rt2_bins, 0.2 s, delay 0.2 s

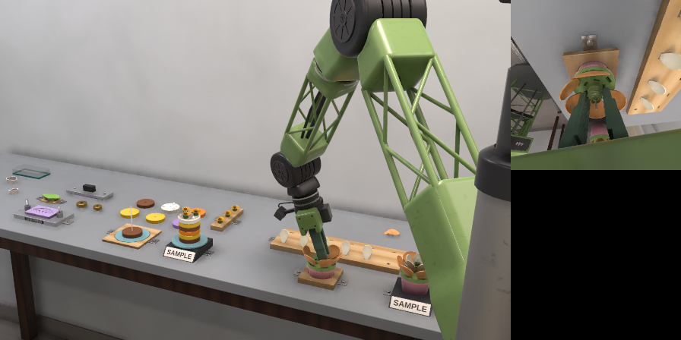R 801 53 55, -14 -30 -94, 92 -39 -1, 22. Base. Camera -390 433 695, 93 -16 -32, -17 -99 2

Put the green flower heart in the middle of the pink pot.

0 128 128 128 128 128 128 204 128 128 128
